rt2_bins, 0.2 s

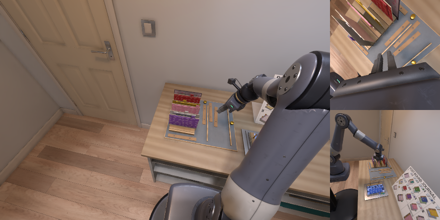R 532 -8 174, 13 40 -91, 88 -47 -8, 15. Base. Camera 16 170 731, 62 14 -77, 22 -97 0

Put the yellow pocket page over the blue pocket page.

0 137 151 134 135 120 154 220 128 128 128
